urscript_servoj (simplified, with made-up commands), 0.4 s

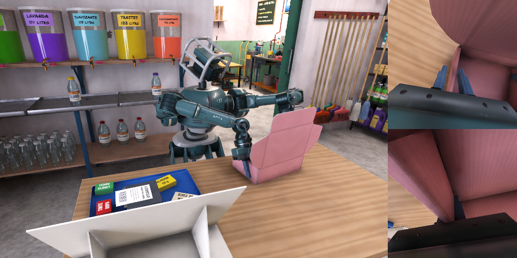R joints 114 6 -114 89 89 -62 76, 524 38 876, 44 7 -90, -14 99 1, 9. L joints 110 67 -92 121 81 -87 62, 458 289 952, 46 6 -89, 15 -99 1, 26. Torso joints 255. Base. Camera 1210 -424 1429, -87 27 -40, 30 95 0
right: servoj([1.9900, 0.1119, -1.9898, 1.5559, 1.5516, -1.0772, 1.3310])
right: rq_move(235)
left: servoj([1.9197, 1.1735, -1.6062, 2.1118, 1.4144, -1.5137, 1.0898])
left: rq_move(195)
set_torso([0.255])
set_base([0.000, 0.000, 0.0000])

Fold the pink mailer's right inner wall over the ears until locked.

right: servoj([1.9581, 0.1013, -2.0268, 1.5648, 1.4999, -1.0353, 1.3736])
right: rq_move(200)
left: servoj([1.9177, 1.1659, -1.6069, 2.0991, 1.4164, -1.5129, 1.0848])
set_torso([0.254])
set_base([0.000, 0.000, -0.0003])
